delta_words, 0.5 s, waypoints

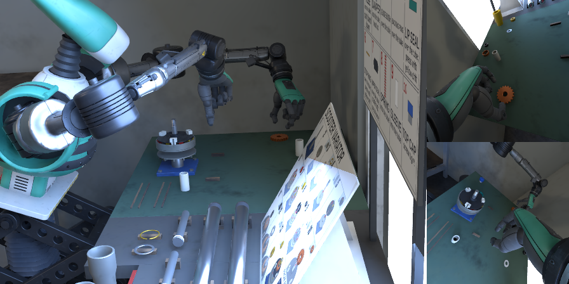R -38 453 1524, 0 100 -1, 8 1 100, 8, tips 15 30 124, 15 63 126, 7 44 74, -10 40 66, -22 39 60. L 156 586 1845, -21 97 -10, -43 0 90, 36, tips 15 -12 112, 15 -82 113, 7 -43 74, -10 -40 66, -22 -39 59. Base. Camera 626, -2 32 95, 100 7 0

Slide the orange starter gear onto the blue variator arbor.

R right 0 close 1t500499500i500500500m500500500r500500500l500500500 L left 8 down 40 near 4 tipaway 0 close 1t500500500i500500499m500500500l500500500 B500500500
